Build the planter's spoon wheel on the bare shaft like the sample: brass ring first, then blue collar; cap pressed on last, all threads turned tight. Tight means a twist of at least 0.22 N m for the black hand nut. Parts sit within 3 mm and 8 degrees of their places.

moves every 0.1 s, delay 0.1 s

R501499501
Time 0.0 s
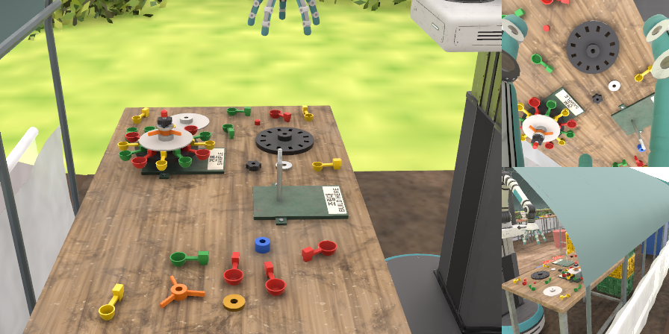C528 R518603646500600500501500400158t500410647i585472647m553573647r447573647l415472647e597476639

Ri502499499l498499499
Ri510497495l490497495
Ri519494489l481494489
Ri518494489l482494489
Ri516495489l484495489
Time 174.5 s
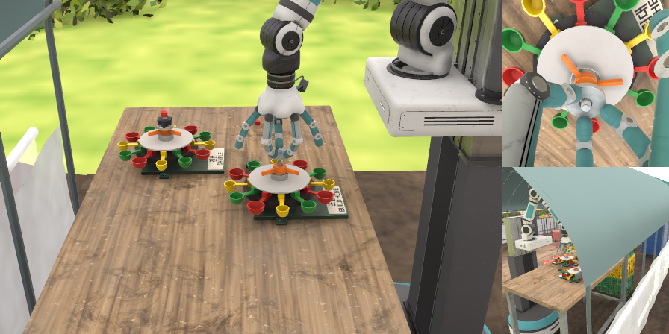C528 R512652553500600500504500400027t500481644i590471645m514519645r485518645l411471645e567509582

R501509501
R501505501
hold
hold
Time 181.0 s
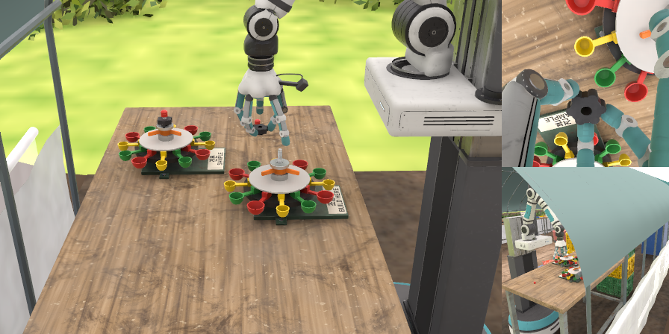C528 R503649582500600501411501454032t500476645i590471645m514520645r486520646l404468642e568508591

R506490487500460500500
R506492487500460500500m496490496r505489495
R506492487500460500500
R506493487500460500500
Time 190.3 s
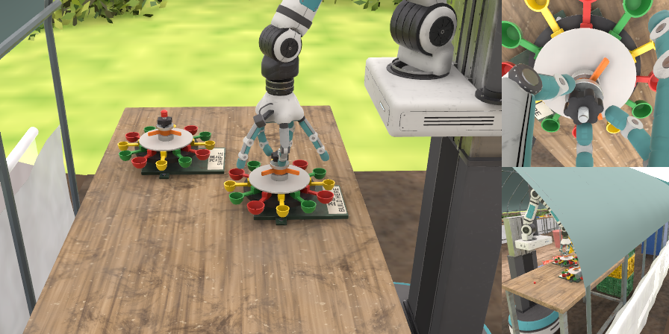C528 R512653553500600500465500594044t500470646i590471645m517524645r481524646l404468642e567510581

R501500501499447500500t500498500i515495490m501501501l489497492
R501500501499447500500t500499501i512496491l491497492
R501499501500447500500i509497492l494498495
R500499501500447500500i506498495r500501500
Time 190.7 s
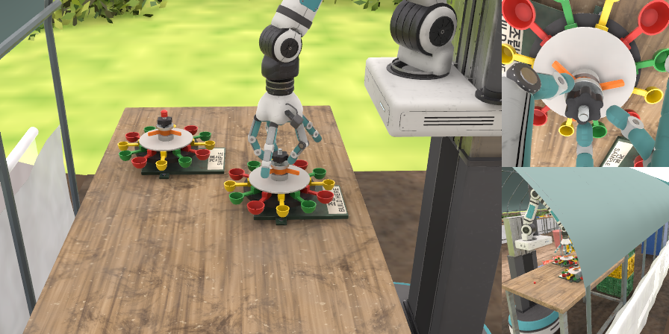C528 R512654553501600500409501542047t500468646i607465634m518525646r481525646l391464632e566510581

R500499501500446500500i504499497l498499498
R501499501500446500500i502499498m501501501l499500499
R501499501500447500500
R501499501500447500500l497499497
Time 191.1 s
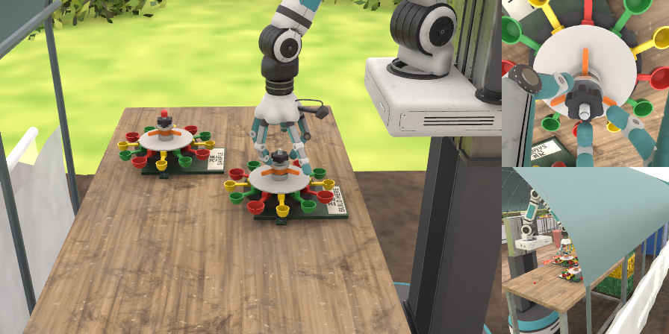C528 R512653553500600500406501465048t500468647i612464630m518526647r481526646l389464631e566510581

R501499501500447500500i503499497l497499497
R501499501500447500500i504499496
R501500501500447500500
R501500501500447500500i504499496
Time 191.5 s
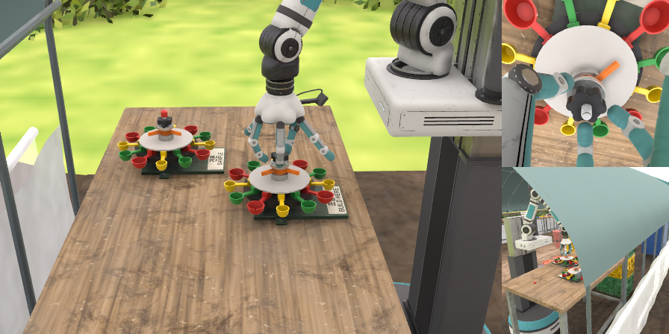C528 R512653553500600501458501409048t500468647i610464632m519526647r481526646l388464630e567510581

R501499501500447500500
R501499501500446500500
R501499501500446500500
R501499501499447500500
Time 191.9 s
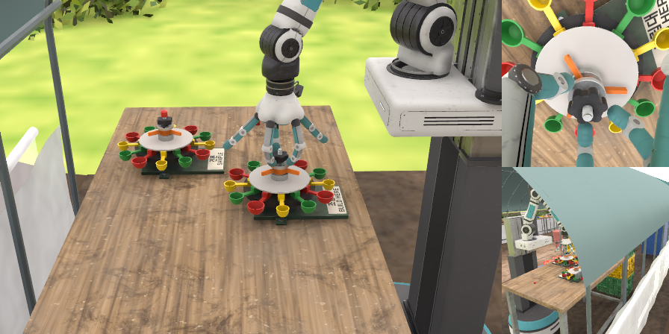C528 R512654553500600501534501406048t500468647i611464631m519526647r481526646l388464630e567510581

R500499501499447500500
R500499501500447500500
R501499501500447501500
R501499501500447501500
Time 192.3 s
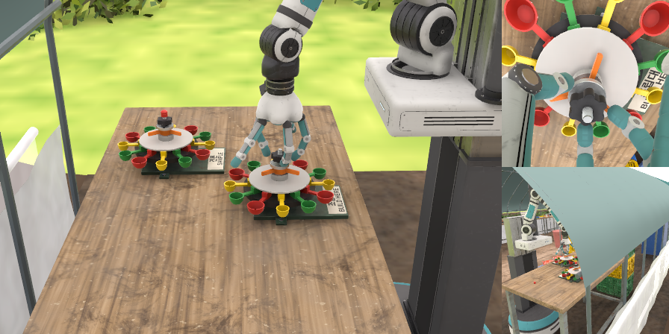C528 R512653553500600500590500457048t500468647i611464631m519526647r481526646l388464630e567510581

R501499501500447500500
R500499501500460500500
R501500501500481500500
hold
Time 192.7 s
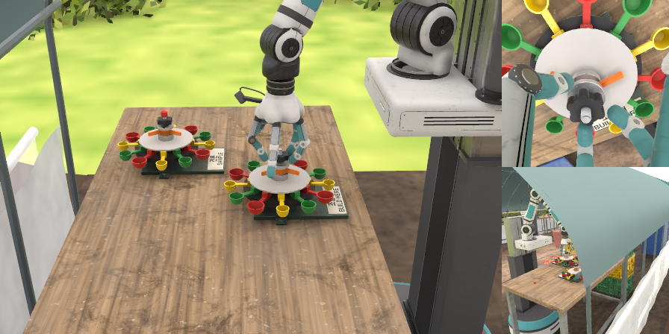C528 R512653553500600500598500520048t500468647i611464631m519526647r481526646l388464630e567510581

R501499501
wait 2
R501500501t500503500i502499498m498497500r501499501l499500499
Rt500506500m496495500r503496501
R501500501t500509500m495492500r505493500
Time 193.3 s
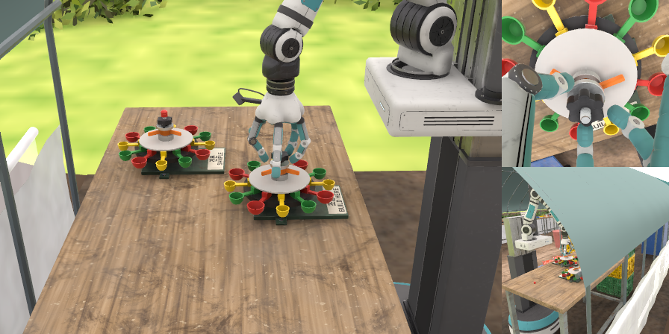C528 R512654553500600500598500521046t500470647i611464631m518525647r481526647l389464630e567510581

R500500501499503500500t500506500m497495500r507491500
R500499501499522500500t500506499r501499499
R500499501500542500500t500502499i501500499m497497498r503497498
R500500501500552500500t500507496i499500501m493493496r505492495l501500500
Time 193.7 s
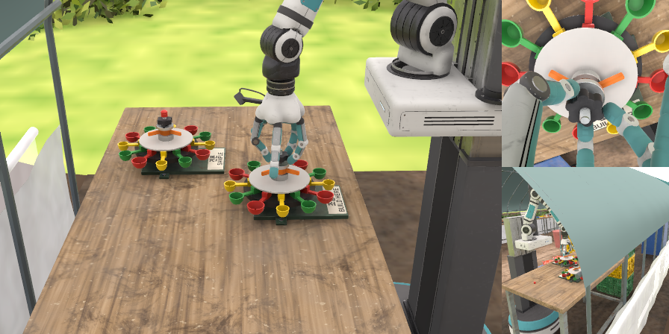C528 R512654553500600500600500500035t500477647i612464630m516521648r484523648l389464631e567510581

R500500500500553500500t500512493i496501504m490489493r508488493l503501503
R500499500500553500500t500513493i494502505m489488493r509487493l506502505
R499499500500553501500i493503506m489488493l506502504
R499498501500554501500i494502505r508488494l505502504
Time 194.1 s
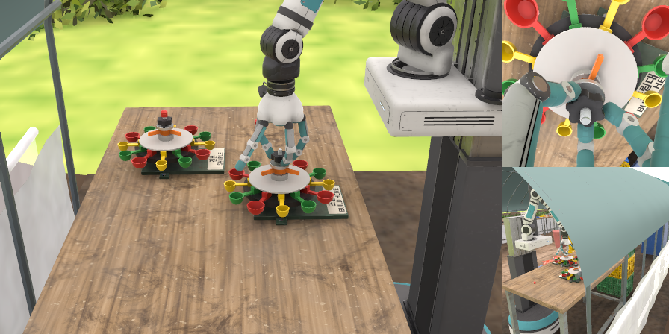C528 R512654553500600500572500430032t500479645i607465635m516520647r485521646l394466636e566510581

R499498501500554500500i494502505l506502504
R499499501500553500500l506502504
R499499501500553500500
R499498501500553501500m488489492r507489494l505501503
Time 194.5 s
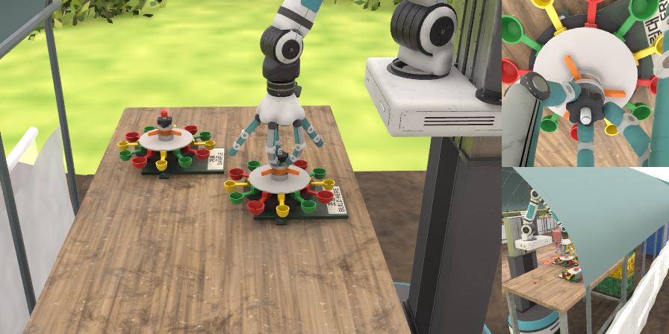C528 R512654553500600501502501400032t500479645i601467640m516519647r485521646l402468641e566510581

R499498501500554501500
R499499501500554500500l504501502
R499499501500553500500
R499498501500553500500
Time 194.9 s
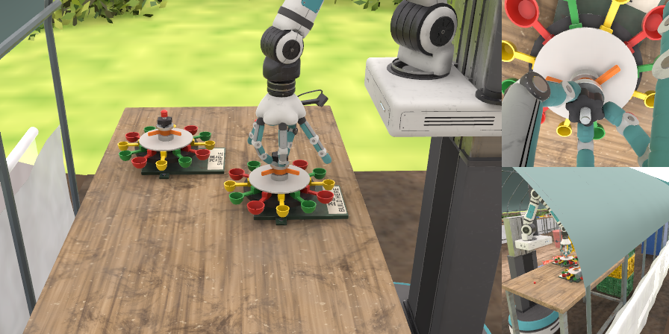C528 R512654553501600501430501428032t500479646i600468640m516519647r485521646l406469643e566510581

R499498501500554501500m488491493r507490495l502501501
R499499502500554501500
R499498502500553500500
R499498502500553500500m488491493r508491495l502501501
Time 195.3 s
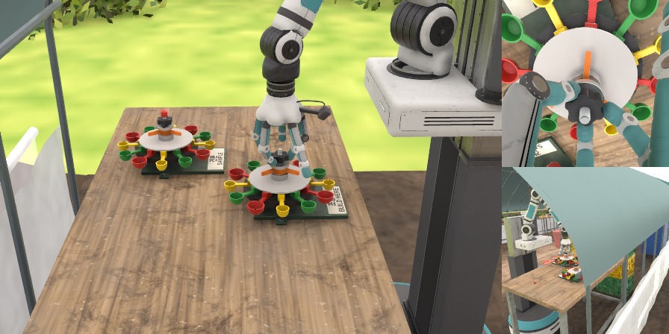C528 R512654553500600501400500498031t500478646i600468640m516519646r485520646l408470644e566510581

R499499502500554500500
R500499502500554501500
R500498502500553501500
R500498501500553501500
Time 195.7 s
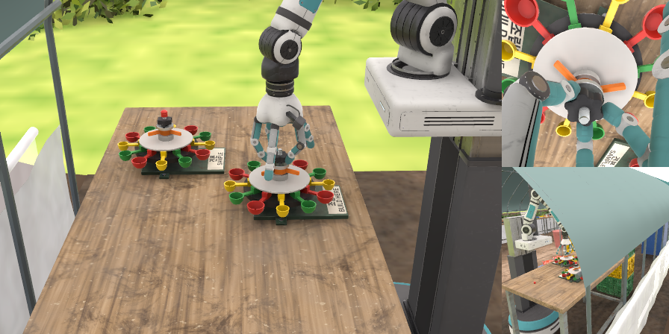C528 R512654553501600500428500570031t500478646i600468640m515519646r485520647l410471645e566510581

R500499501500553500500
R500499502500553500500
R500498502500554500500
R500498501500554501500
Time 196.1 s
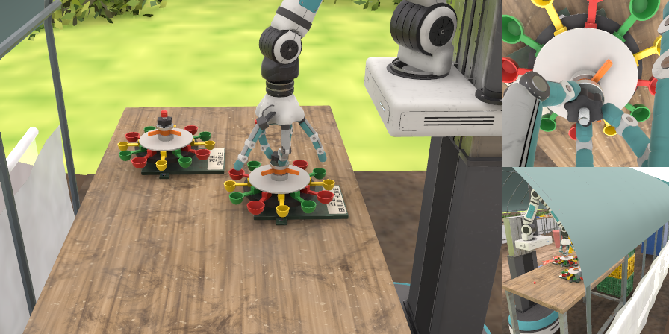C528 R512654553501600500498500600031t500478646i600468640m514519646r484520647l410471645e566510581

R500499501500553501500
R500499501500553500500t500513493m490490494r511492494l501500500
R500498501500540500500
R500498501500519500500
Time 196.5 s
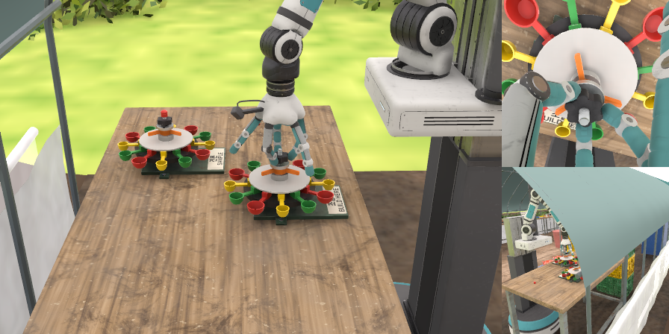C528 R512654553500600499568500574032t500479645i600468640m514520646r484521647l410471645e566510581

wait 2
R500498501t500509496m493492495r508493496
Rt500503499m498498499r502498499
Rt500499500m500501500r500501500
R500498501500496501500
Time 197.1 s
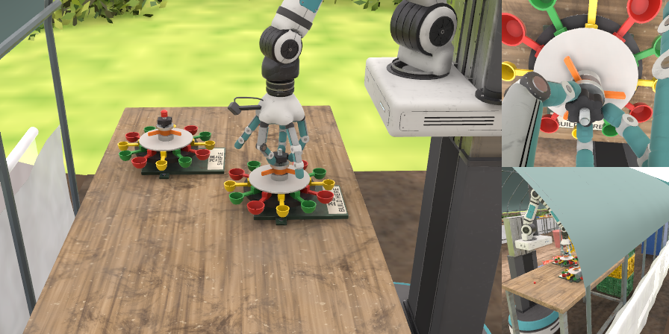C528 R512654553500600499574500567034t500478646i600468640m515521647r483522647l411471645e566510581

R500498501500478501500t500499500m500501500r500500499
R501498501500458500500t500499500r500500499
R501499501500449500500t500496500m502502500r499502500
R501500501500447500500t500492500i505498496m504504500r497505500l491497495
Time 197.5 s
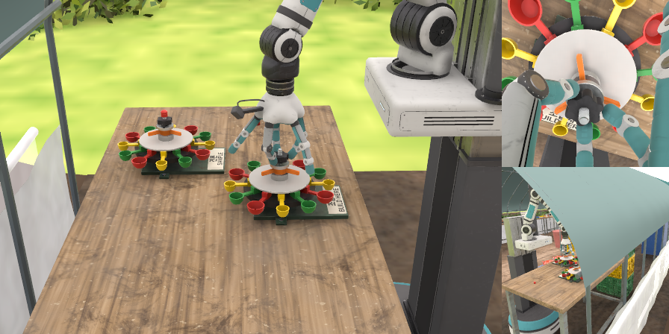C528 R511654553500600500533500595038t500475646i600468640m516522647r482523647l411471645e566510581

R502500501500447500500t500491500i507498495r498504500l487496492
R501499501500447500500i510497492r500502500l487496492
R501499501500446500500t500498500i506498494l488496492
R501499501500446500500i504498496l491497494
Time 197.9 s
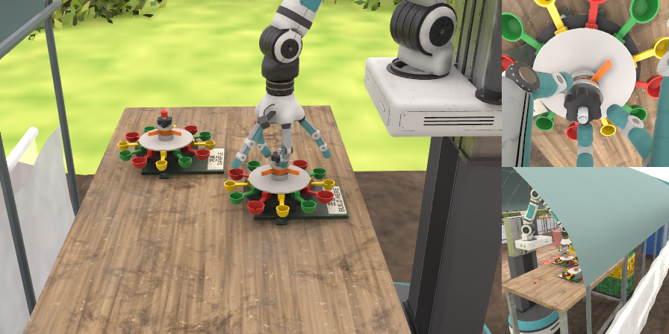C528 R512654553500600500456500590049t500467646i608465633m519526647r481527647l397466637e566510581

R501499501500447500500t500501500i504498496l492497494
R501499501500447500500l494498495
R501499501500447500500
R501499501500447500500
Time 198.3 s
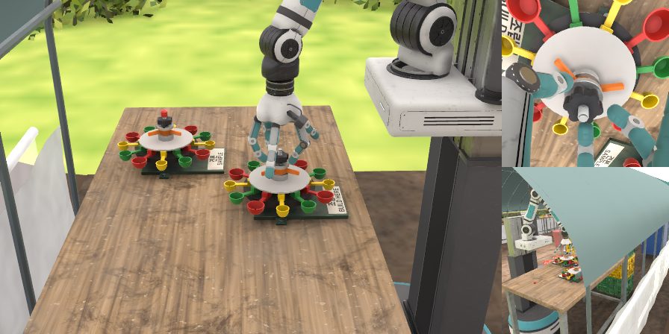C528 R512654553500600500406500533049t500468646i612463630m519526647r481526647l388464630e566510581

R501499501500447500500i501500499
R501499501500446500500
R501500501500446500500
R500500501500447500500
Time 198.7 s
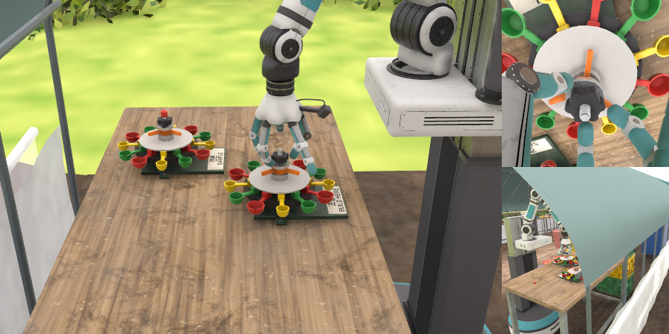C528 R512654553500600500410500456049t500468646i613463629m519526647r481526647l388463630e566510581

R500499501500447500500
R501499501500447500500
R501499501500447500500
R501499501500447500500
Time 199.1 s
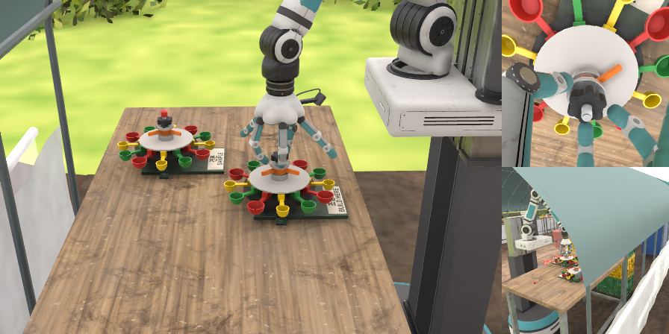C528 R512654553500600500467500406049t500468646i613463629m519526647r481526647l388463630e566510581

R501499501500447500500
R501499501500447500500
R501499501500446500500
R501499501500446500500
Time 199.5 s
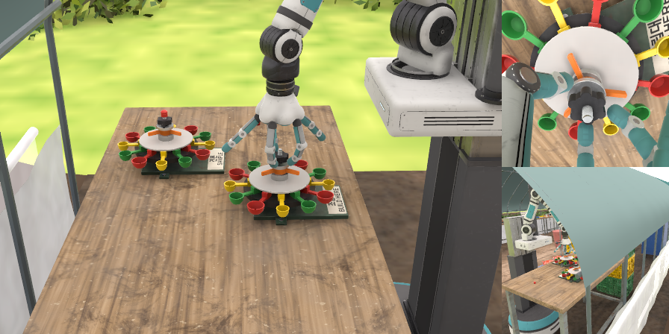C528 R512654553500600500543500410049t500468646i613463629m519526647r481526647l388463630e566510581

R501499501500447500500
R501499501500447500500
R500499501500447500500
R500499501499447500500
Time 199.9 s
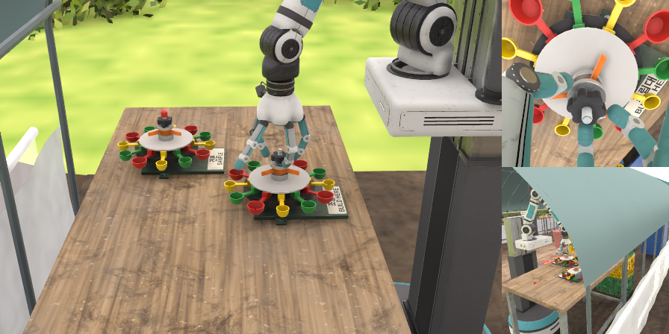C528 R512654553500600500594500467049t500468646i613463629m519526647r481526647l388463630e566510581

R501500501499447500500
R501500501500460501500
R501499501500481501500
hold
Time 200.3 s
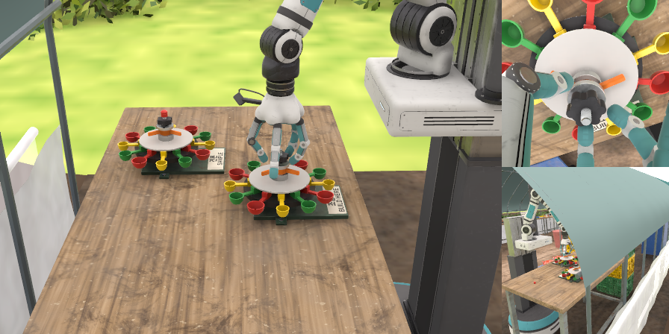C528 R512654553499600500598501522049t500468646i613463629m519526647r481526647l388463630e566510581

hold
Rm499499499r501499499
R501500501t500503500m497496499r503496499
Rt500507501m495493500r505493500
R501500501t500510500m493492500r506491500
